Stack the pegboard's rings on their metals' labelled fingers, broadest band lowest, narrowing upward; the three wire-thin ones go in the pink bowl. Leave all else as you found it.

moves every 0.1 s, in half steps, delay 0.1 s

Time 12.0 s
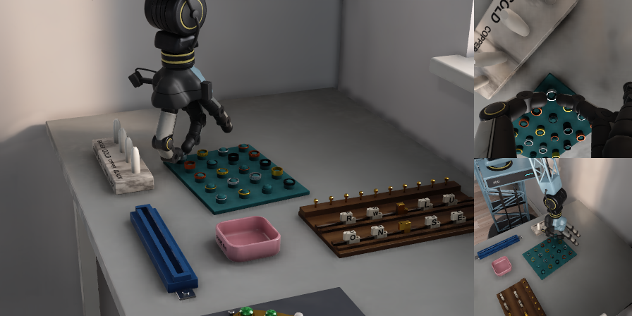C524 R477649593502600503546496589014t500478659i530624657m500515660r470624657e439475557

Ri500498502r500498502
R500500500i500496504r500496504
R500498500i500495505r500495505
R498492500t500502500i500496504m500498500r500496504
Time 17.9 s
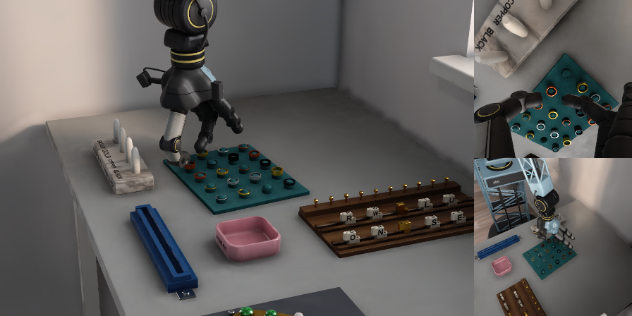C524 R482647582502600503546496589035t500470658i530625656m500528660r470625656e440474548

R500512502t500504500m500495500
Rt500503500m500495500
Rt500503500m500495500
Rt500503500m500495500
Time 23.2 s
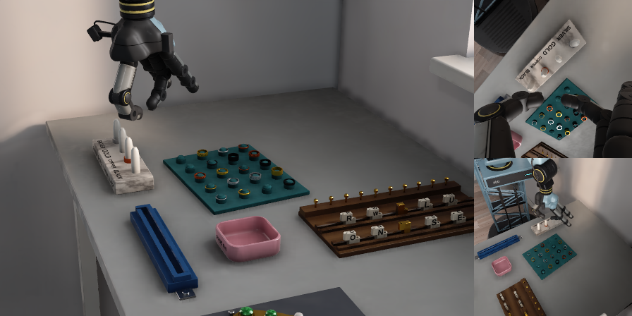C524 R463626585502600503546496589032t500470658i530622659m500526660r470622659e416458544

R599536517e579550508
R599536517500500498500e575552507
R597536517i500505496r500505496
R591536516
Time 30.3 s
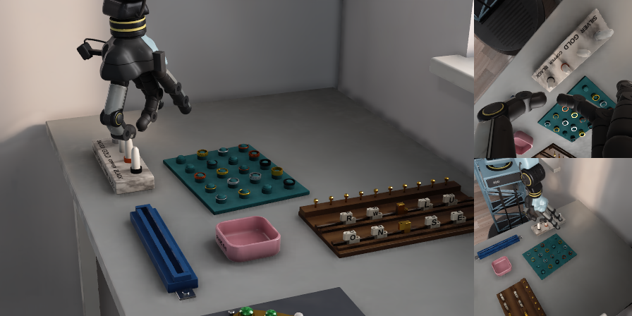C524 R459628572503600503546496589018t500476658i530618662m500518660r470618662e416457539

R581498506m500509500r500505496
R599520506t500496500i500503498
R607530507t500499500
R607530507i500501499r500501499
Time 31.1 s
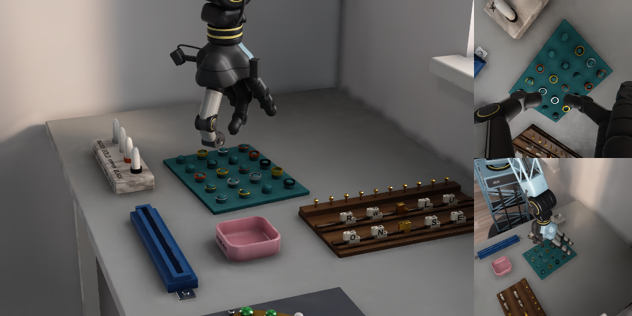C524 R500634574501600503546497589036t500469658i530622659m500528660r470625657e438471536

R597528505
R582530504
R552536504
R521540502
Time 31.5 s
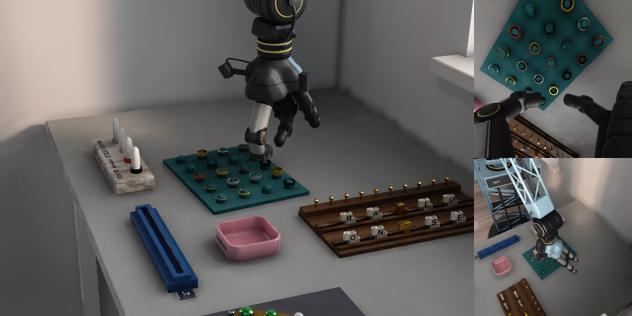C524 R520641575501600503546497589036t500469658i530622659m500528660r470625657e452483536

R504528501
R500510500
hold
hold
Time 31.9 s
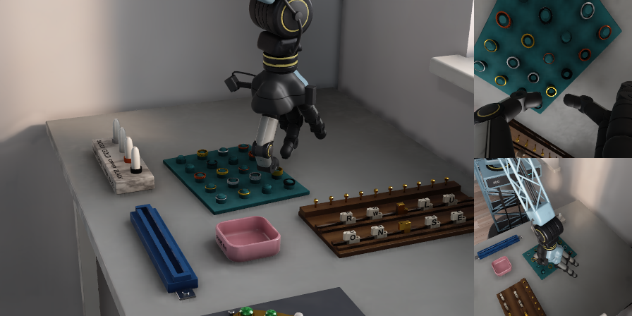C524 R521646575501600503546497589036t500469658i530622659m500528660r470625657e456487537

hold
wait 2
R498510500t500504500i500502498m500496500
R498520500t500505500m500495500
R500518500t500505500m500495500
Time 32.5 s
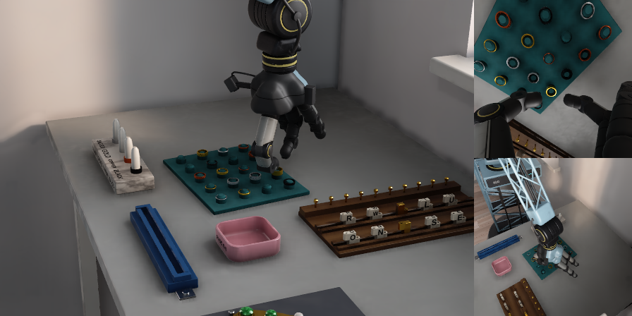C524 R521647575502600503546496589035t500470658i530622659m500528660r470625657e456488538

R500510500t500504500m500495500
Rm500495500
R500502500t500503500m500495500
Rt500503500m500495500
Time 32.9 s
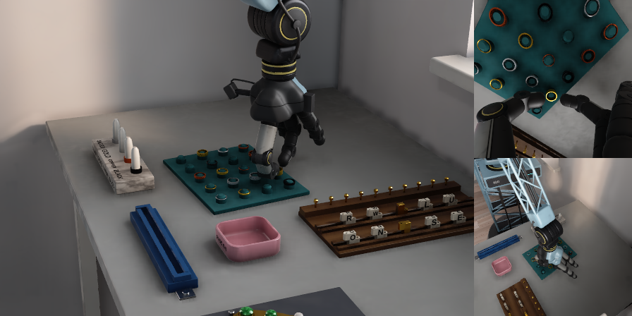C524 R521650575502600503546496589024t500474658i530622660m500522660r470625657e457489538

Rt500504500m500495500
Rt500504500m500495500
Rt500504500m500495500
Rt500504500m500495500
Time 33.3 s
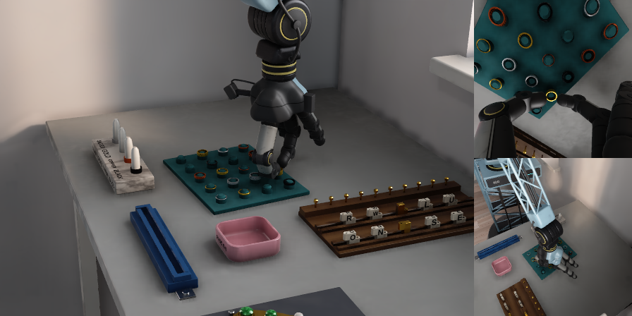C524 R521650575502600503546496589015t500478658i530622660m500516660r470625657e457489538

Rt500500499m500498499r500499501
Ri500501499r500497503
R500500500t500500498m500498498r500495504
R500498500i500500499r500497503
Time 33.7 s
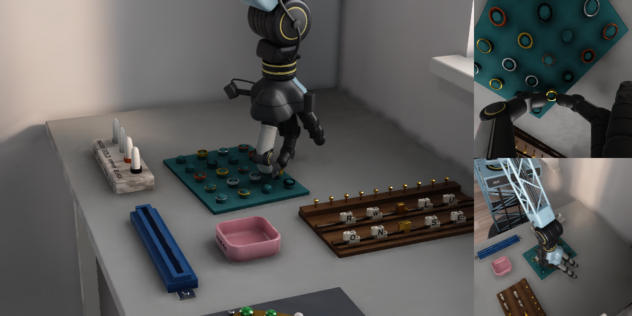C524 R521649575502600503546496589013t500478659i530621660m500515661r470624657e457489538

R498492500
R494470501i500501499m500499499r500498502
R486450503r500499501
R459450510
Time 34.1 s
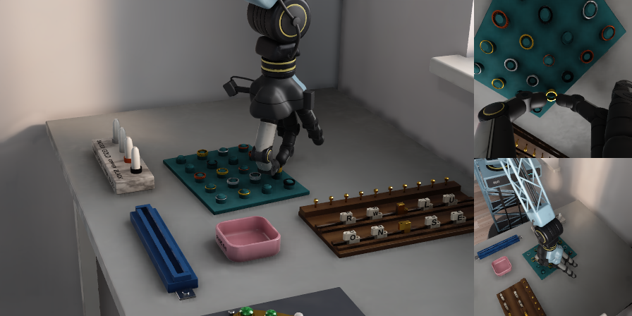C524 R521647576502600503546496589013t500478658i530617664m500515660r470621660e455487538

R434466517
R421480522
R415488523
R415492523
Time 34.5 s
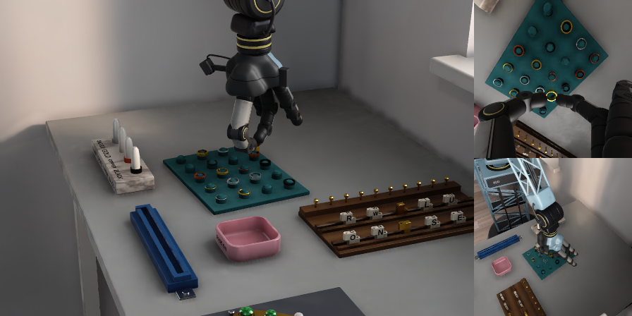C524 R508639579502600503546496589014t500478658i530617663m500515660r470620661e446478540

R415492523
R415492523
R415492523
R415490523
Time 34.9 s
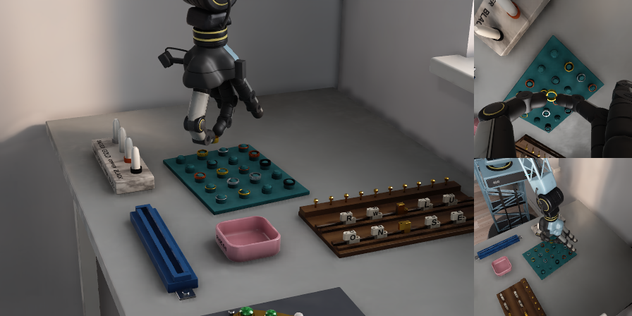C524 R490637584502600503546496589014t500478658i530617663m500515660r470620661e437471544

R415490523
R415492523
R415492523
R415490523
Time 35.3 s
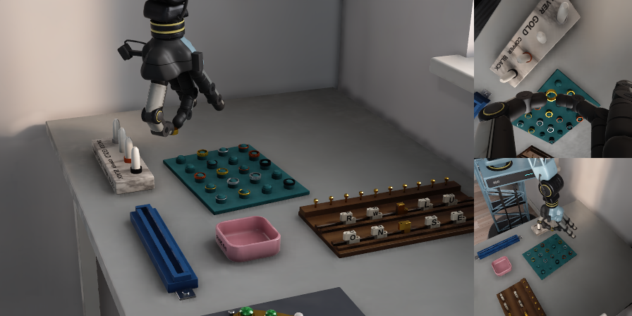C524 R471635589502600503546496589014t500478658i530617663m500515660r470620661e427464550

R416492521
R428492519
R444494515
R467496509
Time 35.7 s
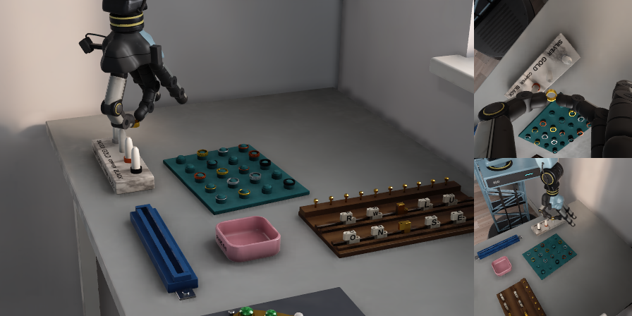C524 R454633594502600503546496589013t500478658i530617663m500515660r470620661e417460554

R489500504
hold
hold
hold
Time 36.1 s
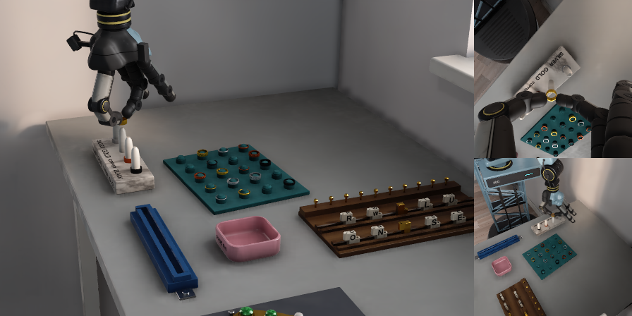C524 R449633595502600503546497589013t500478658i530617663m500515660r470620661e415459555

hold
hold
R500506500
R500516500
R500526500
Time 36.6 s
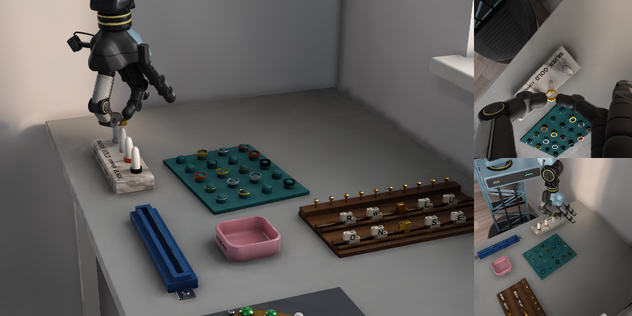C524 R449634595502600503546496589013t500478658i530617663m500515660r470620661e415459555

R498536500
R500546500
R500552500
R500540500
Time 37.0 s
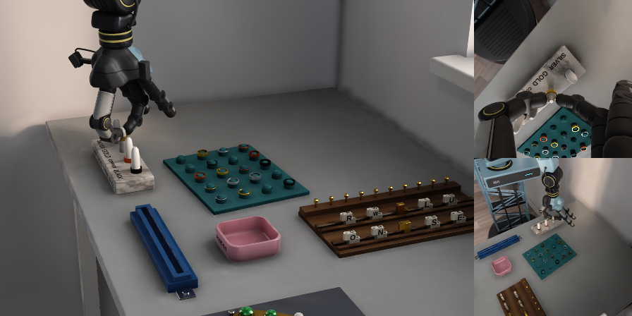C524 R449642595501600503546497589014t500478658i530617663m500515660r470620661e421464561

R500522500
R500510498t500501500
hold
hold
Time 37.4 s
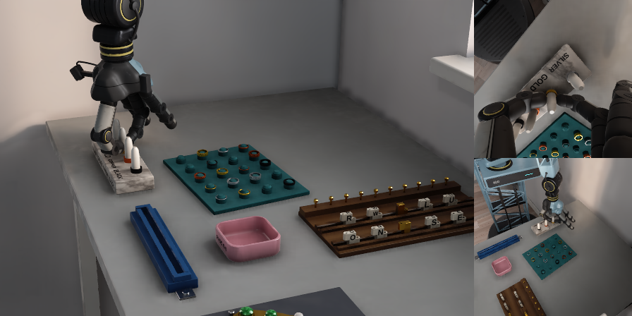C524 R449647595502600503546497589014t500478658i530617663m500515660r470620661e425468565

hold
R500498500i500503498
R500492500t500501500i500501499m500499500
R500470500t500499500i500499500m500501500
